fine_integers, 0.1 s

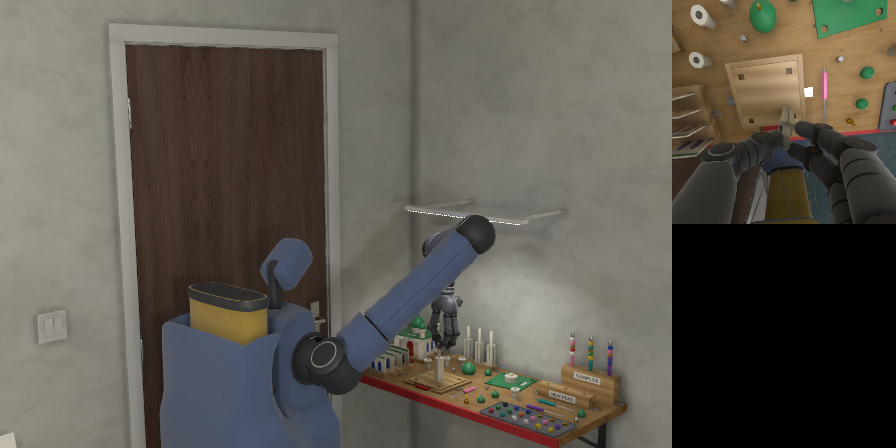R 718 -123 165, -11 3 -99, -23 -97 -1, 8, tips 0 -11 176, 15 23 178, -15 15 176. Base. Camera -1581 -1869 1049, 71 69 -16, 70 -72 -1
71844,-12283,16465,-30967,3537,1707,762,0,-1136,17583,1517,2289,17791,-1517,1462,17596,0,0,0

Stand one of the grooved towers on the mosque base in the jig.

70270,-13180,16521,-31323,-177,1799,0,0,-832,17418,1517,2347,17832,-1517,919,17357,-15,2,1
